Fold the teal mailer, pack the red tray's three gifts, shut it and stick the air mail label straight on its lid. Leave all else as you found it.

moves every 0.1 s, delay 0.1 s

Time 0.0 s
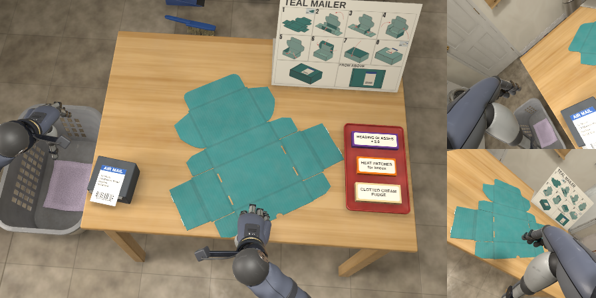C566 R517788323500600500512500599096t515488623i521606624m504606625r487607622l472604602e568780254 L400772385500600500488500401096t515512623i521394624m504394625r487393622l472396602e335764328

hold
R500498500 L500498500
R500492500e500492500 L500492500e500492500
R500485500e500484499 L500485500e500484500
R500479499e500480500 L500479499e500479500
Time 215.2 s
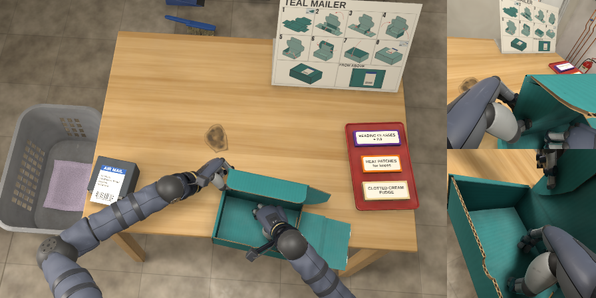C566 R533842342500600501462499592054t515512624i524581625m506581625r490540566l478539559e595824268 L514816369574564480478496403001t515471623i523456624m506456624r489457556l478458551e404786312

hold
L498502503t502469488i495513493m498514491
Rt504508500 L497502502t500491498i498504499m499504498
L494502502500501500500t500501500i500499500m500499500
Rm499500500 L491502502500502500500t500502500i501499501m500498500
L486502502500503500500t499503499i501497500m500497499
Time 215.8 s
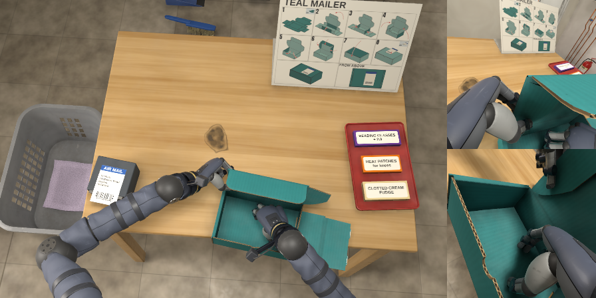C566 R533842342500600501462499592054t515512624i524581625m506582626r490540566l478539559e595824267 L513816368574564480477496403003t516472624i523454624m505454625r489457556l478458551e403785312

L484500502500504500500t500503499i500496500m500496499r500500501
Rm500501500 L483500502499505500500t500509500i500479500m500478501r500501502l500501501
L482501502499505500500t500514501i501470499m501476500r500502506l501502505e489489495
L479502503499506500500t500510501i500474498r500501504l500502504
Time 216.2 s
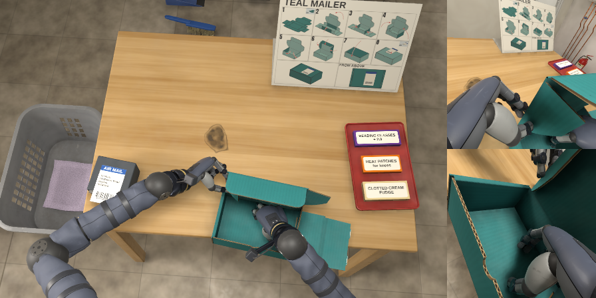C566 R533842342500600501462500592055t515512624i524581625m506581625r490540566l478539559e595824268 L506816369573564476472496404016t515478623i524448626m506446625r490457557l478459551e399782310

L477501504500506500500t500501501i499489499m500493500r501503504l501502504
L485501503500504499500t500494500i499500500r501502504l501502503
Lt500492500i500503501l501501503
Rm501501500 Lr500500502
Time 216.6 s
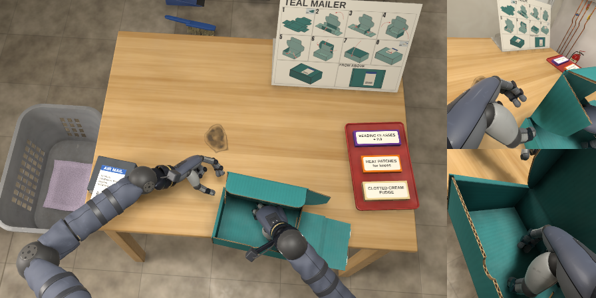C566 R533842342501600500462500592055t515512624i524581625m506582625r490540566l478539559e595824267 L498816369571564470465496406044t515485625i523425625m506427625r490461562l479462556e395780307

Lr500499501
R500514500t505504501i500504501m501505501 L500501498501501501500t500504500i500495500m500494500r500499501l500499501
R500505500t505494501i500514500m500515500 L496503483505502505500t500508500i500491500m500490500
R502494499502500502500t505491501i500516500m500517500 L491504466510503510500i500492500r499500501l500499501
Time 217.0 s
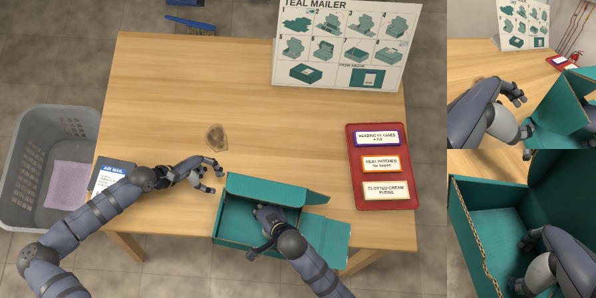C566 R533842342501600500462500592055t515512624i524581625m507582625r490540566l478539559e595824268 L498816368571564470464497407039t515480624i524426625m506427626r491460565l479462558e395780307

R508479496504498504500t504488501i500515499m500516500 L491503457512503512500
R516465492506495506500t498491500i500503500m500503500 L494502454513504513500l500500501
R524459488507491507500t496495499i500498500m500497500 L501503454512504513500
R530459487507489509500i500496500m500495500 L507503456512505513500
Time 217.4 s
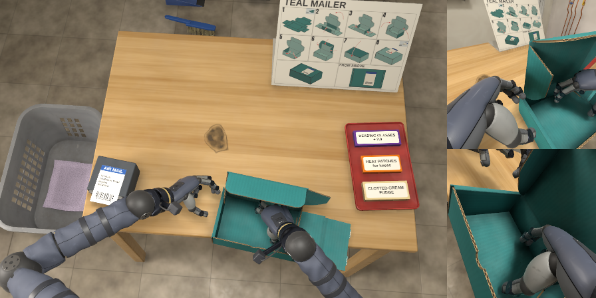C566 R537834341496600505459494591083t519501626i524598625m507600625r490540566l478539559e600822266 L493818352557579480459506409054t515488624i524418625m506418626r490460566l479461559e387776299

R537469484508488510500e549472463 L517503462512506514500
R541482482510487511500i500499500m500498500e551465445 L526500469512506515500
R540496482511488510500t499500500e545459438 L530498482509505513500
R538506483510490509500e534456441 L530498495507505512500
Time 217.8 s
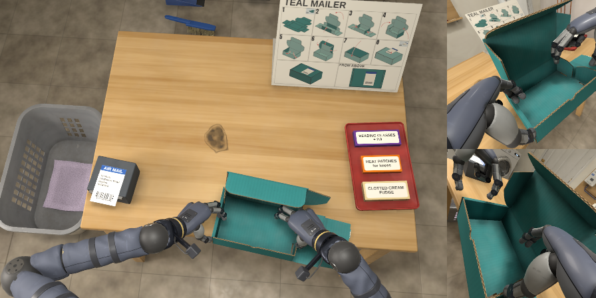C566 R551820334480597515445476580080t516499624i524594625m507595625r490540566l478539559e621810250 L499819335538592492450513414055t515488624i524418625m506418626r490460566l478461560e390781299

R537510484509491509500e524457448 L529499501506505511500
R537510485509492509500e512468456 L527502504504505510500
R537509486509492508500e490497460 L524505508503505509500
R536508485510492508500e469524465 L521507510502505508500
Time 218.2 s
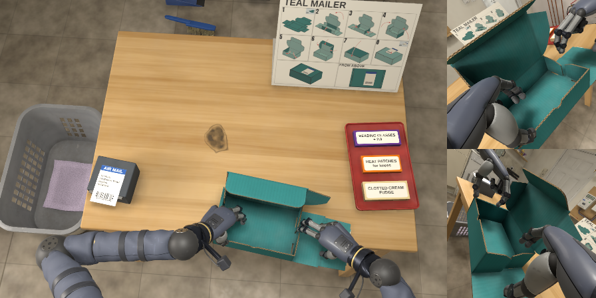C566 R567822327464590526439457566080t515499625i524594625m507594625r490540566l478539559e631793227 L511819334523597498442512419055t515488624i524418625m506418626r490460566l478461560e405786313

R535508483510491509500e464530474 L520508511502505507500e526496519
R544512479512488511500e469526486 L518518514502507508500
R553513476515485512500e476524500 L517529517502508508500
R537509483511489509500e485518506 L514537515501508507500
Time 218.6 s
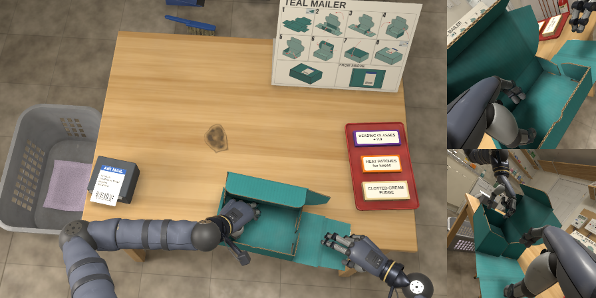C566 R584825319449579534438439549080t515499625i524594625m507594625r490540566l478539559e618803216 L520824339510599500434507425055t515488624i524418625m506418626r490460566l478461560e418785322

R512504493504495504500e495508506 L510538512501508506500
R499501498 L505531507501505503500
R497500499500499500500 L501522503501502501500
R499500500 L500516500
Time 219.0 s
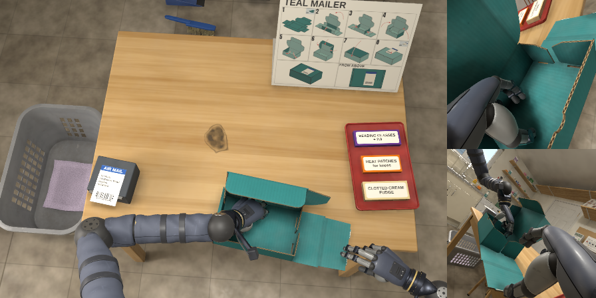C566 R593827315440571537440429537080t515499625i524594625m507594625r490540566l478539559e614807217 L524839345501600501426502433055t515488624i524418625m506418626r490460566l478461560e424788323

L501514500
L500513499
L498513499499500500500
hold
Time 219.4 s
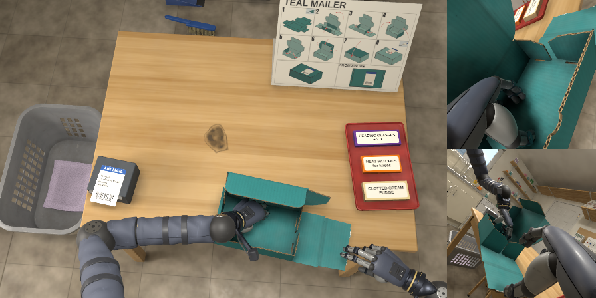C566 R593827314440571537439429536080t515499625i524594625m507594625r490540566l478539559e614807218 L525842345501600502426502433057t513490624i524418625m506418626r490460566l478461560e426790322

Lt502497501m501501500
hold
Rt500499500i500502500m500501500r500500501 Lt503496501
Rt500496500i499505500m499503500r500498511l501499504
Rt500492499i498509499m498508500r498508536l501499523 Lt503496501
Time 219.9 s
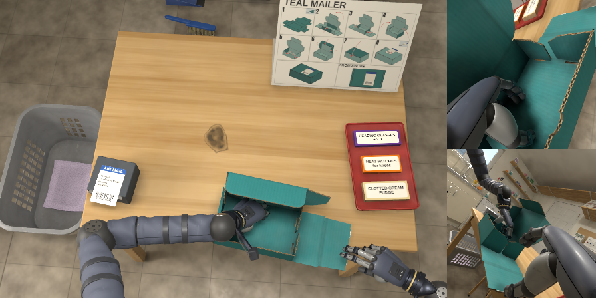C566 R593827315439571537439429536080t515499625i524594625m507594625r490540566l478539559e614807218 L525842345501600501425501433057t514490624i524418625m506418625r490460566l478461560e426789323

Rt500490499i498509499m498510500r497540554l498520545 Lt503495501
Rt500492499i498507499m498509500r495567543l491554542 Lt504495501
Rr498558520l492560522 Lm500501500
Rr501527502l494546499
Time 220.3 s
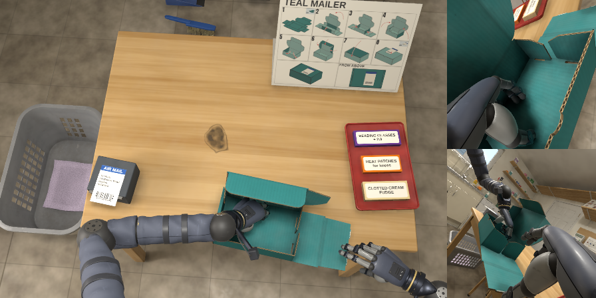C566 R593827315439571537439429536096t515489623i522605624m504604625r487573621l477557604e614807218 L525842345500600500425500433056t514490624i524418625m507418625r490460566l478461560e426789323

Rr501511498l500520493 Lt504495500
R498499503t500508501i500497501m500497500r501500499l501492502 Lt504494500
R484490518498506499500t500517501i500488501m500488500r500491499l502490504 Lt505494500m499501500
R469479535497512497500t500516501m500488500l501489504
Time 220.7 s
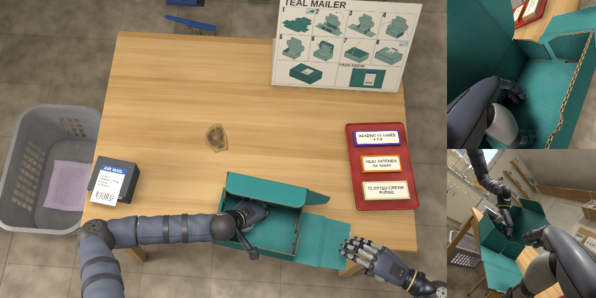C566 R593827315439571537439429536096t515489623i521606624m504606625r487604622l472599605e614807218 L525842345500600500425500434056t514490624i524418625m507418625r490460566l478461560e426789323

R461474543497515496500t500513500i500487500m500488500r500489500l500496500
R460473544497516496500i500488500m500488500r500489500e515495518
R468477540498514498500t500507500i500497500m500498500r500494500l499505499e520492523 Lt505494501m500501501
R478482535499510499500t501522498i500491500m500495499r500495500l499504498e519492527 Lt505493501
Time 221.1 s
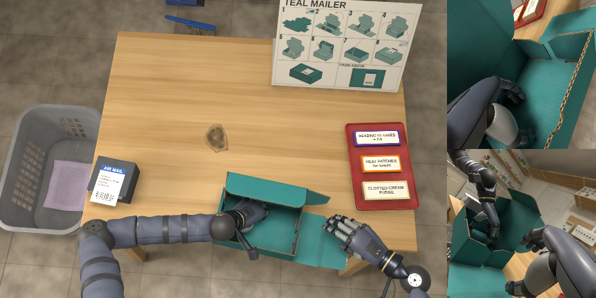C566 R578817332452576544444435552068t515507624i521589625m504590625r487590622l474583611e618807223 L525842345500600500425501434056t514489624i524418625m506418625r490460566l478461560e426789323

R491490530500506499500t500502500i500499500m500499500r500498500l499503499
R501496527t501514499i500490500m500493500 Lt506493500
R504501525t499490501i501500500m500497501
R504503523i500501500m500498500l500504498
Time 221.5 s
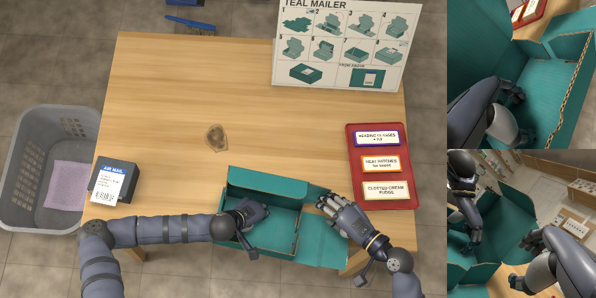C566 R573812345457577547449436558052t515518624i521583625m504586625r488584622l473583611e624805234 L525842345500600501425501434056t514489625i524418625m506418626r490460566l478461560e426789323

R503503512 Lt506492500
R501501500t500495500 Lm500501500
R499499486
R498498478r499503500l499504499
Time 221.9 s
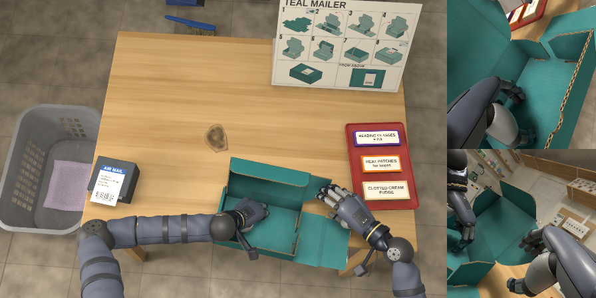C566 R574813349457577548449436557058t515511625i521584625m504584625r488583622l474583611e624806239 L525842345501600501425501434056t514489624i524418625m506418626r490460566l478461560e425789323

R498499483
Rr499501500 Lm500501500
Rr500499500l499502499 Lt506492500
Rl499503499
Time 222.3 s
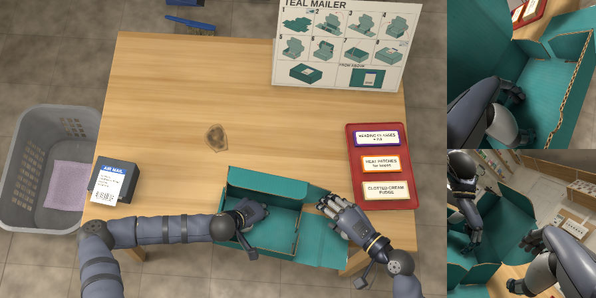C566 R573812342457577548449436557059t515510624i521584625m504584625r487586622l473585610e623805232 L525842345500600501425501434056t515489624i524418625m506418625r490460566l478461560e425789323

Rl499502499
Lt506491500
Rl500502499
R501501501l499504499
Rl499504499 Lt507491500
hold
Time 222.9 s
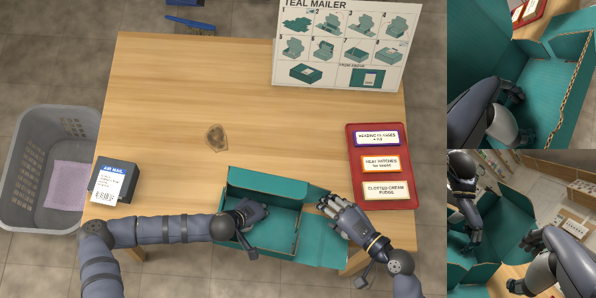C566 R573812342457577548449436557059t515510624i521584625m504584625r487585622l473584611e623805232 L525842345500600500425501434056t515489624i524418625m506418625r490460566l478461560e425789323

R501501502
Lm500501500
R505506497500498501500
R513514485501495501500
R521524473501491502500
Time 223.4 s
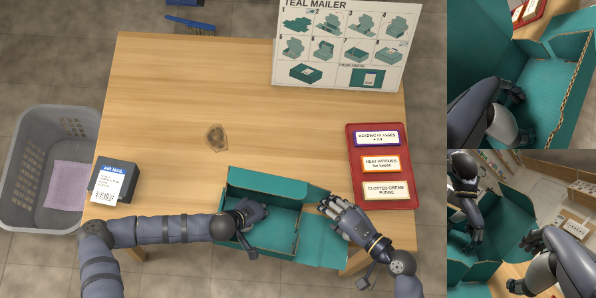C566 R575813341456576547448435556059t515510624i521584625m504584625r487584622l473585610e623805231 L525842345500600500425500434056t515489624i524418625m507418625r490460566l478461560e425789323

R529532462502487503500 Lt507490499
R534536456503485504500
R536538454502485504500
R529531463502487503500
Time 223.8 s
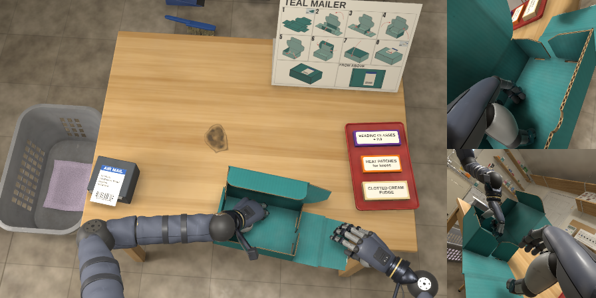C566 R587827323444572541442431543059t515510624i521584625m504584625r487584622l473585610e614809220 L525842345501600501425501434056t515489624i524418625m507418625r490460566l478461560e425789323

R515516482
R504505497
Lt507490500
R500501501499499500500 Li500501500
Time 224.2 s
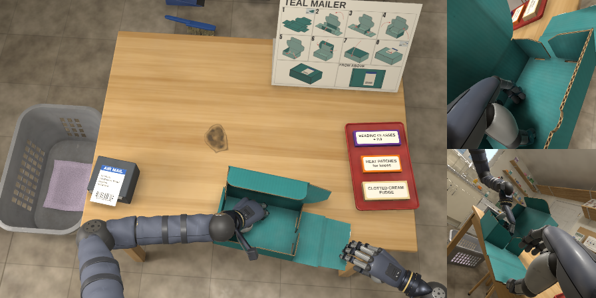C566 R592832315439570537440429536059t515510624i521584625m504584625r487584622l473585610e613809218 L525842345501600501425501434056t515489624i524418625m507418625r490460566l478461560e425789323

hold
R501501502 Lt506490501
R499508502
R496521502e496504503 Lm499502501
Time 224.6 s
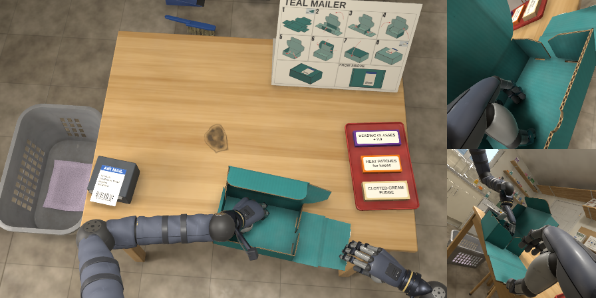C566 R592833315439571536439429536059t515510624i521584625m504584625r487584622l473585610e614808219 L525842345501600501425501434055t515488624i524418625m507418625r490460566l478461560e425789323

R493527503e494507503
R490521504
R487512504 Lt507490500
R484505505
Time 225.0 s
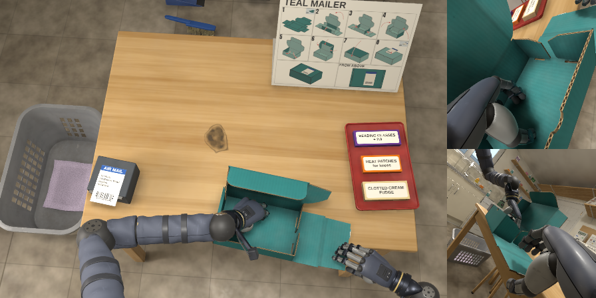C566 R588842316439570536440429536059t515510624i521584625m504584625r487584622l473585610e611811220 L525842345500600500425501434055t515489625i524419625m506419626r490460566l478461560e425789323

R486494505500499500500 Lm501500500
R493478504499496500500 Lt507489499
R497465505499493500500
R494459509500489500500e523488518
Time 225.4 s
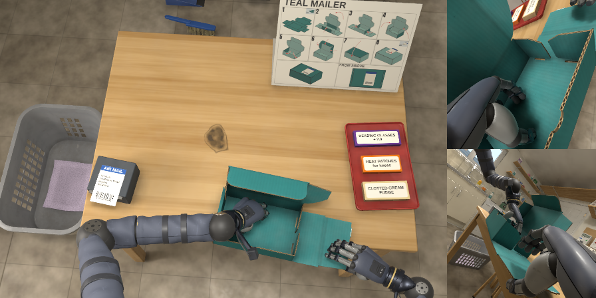C566 R583836317438571533438429534060t515509624i521584625m504584625r487584622l473585610e611812221 L525842345500600500425500434054t515488625i524419625m507419625r490460566l478461560e425789323

R489461513500488500500e523489524 Lm499500500
R484468514499491498500t500501500
R481474513499494497500
R480476513499494497500
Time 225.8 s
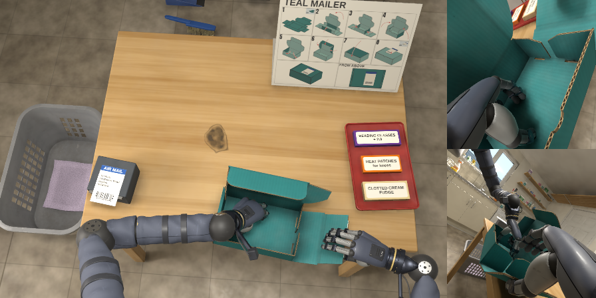C566 R578820321435573523432431525061t515508624i521584625m504584625r487584622l473585610e620807229 L525842345500600500425500434055t515488624i524419625m506418625r490460566l478461560e425789323

R479479513499495497500t499503500 Lt506490500i500499500
R478484512499496496500
R477489511498497494500
R476490511498497494500t499503500 Lm500500501
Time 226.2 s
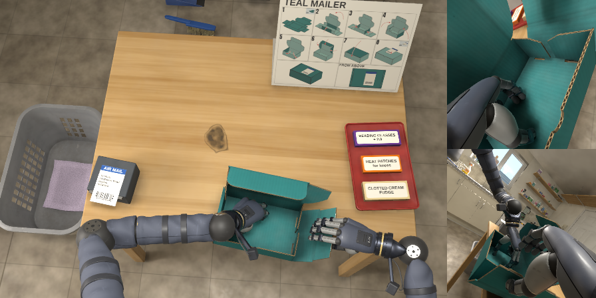C566 R568812326439577517426436521060t515509624i521584625m504584625r487584622l473585610e625805239 L525842345500600500425500434054t515488624i524418625m506418625r490460566l478461560e425789323

R475492510499497494500l500502499e508493524
R474495510499498494500
R474498510498499494500
R473499509498499494500 Lm501499500
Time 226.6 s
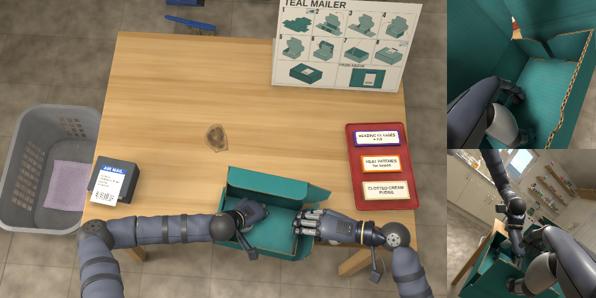C566 R557809330446583513419445520059t515510624i521584625m504584625r487584622l473584611e629802249 L525842345500600501425501434055t515488624i524418625m506419625r490460566l478461560e425789323

R478499507499499495500
R490500505
hold
R501501501 Lm500499501
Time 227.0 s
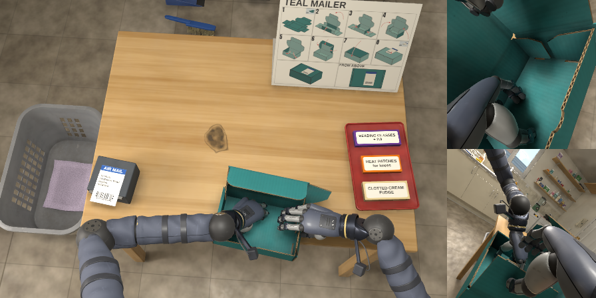C566 R550808332451587511415450520059t515510624i521584625m504584625r487584622l473584611e628802258 L524842345500600500425500434055t515488624i524418625m507418625r490460566l478461560e425789323

Li500501500
R500501502500500500500t499501499
hold
Lt505490500
Rt499501500
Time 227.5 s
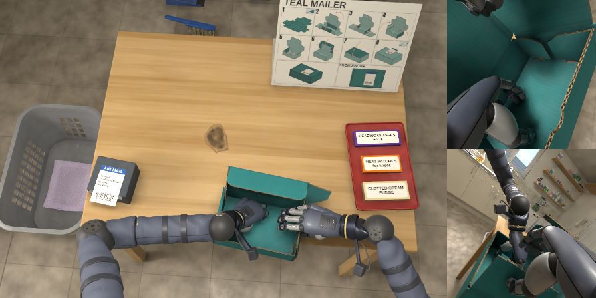C566 R550808332451587511416450519059t515510624i521584625m504584625r487584622l473584611e628802258 L524842345500600501425501434054t515488624i524419625m506418625r490460566l478461560e425789323

R508502500500500501500t500504501i500499500m500499500r500494500l499500499
R523505496501501504500t501509500i500496500m500498500l499497499
R534509494501502506500
R537514494501502506500t500499500i500499500r500502500l499503498
